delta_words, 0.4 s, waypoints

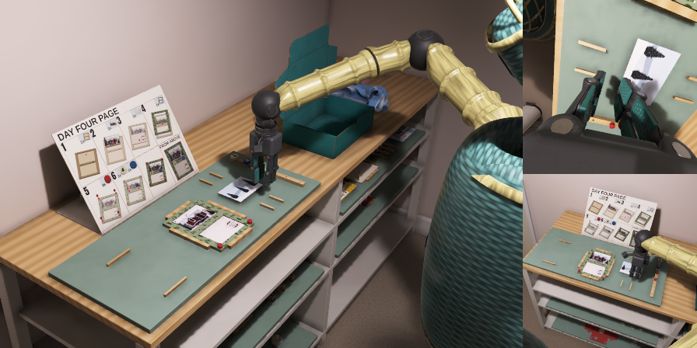R 35 965 1587, 0 100 -1, -83 0 56, 27. Camera 1044, 1 52 86, 100 -3 0

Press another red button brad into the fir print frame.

R right 21 down 3 away 90 cw 1
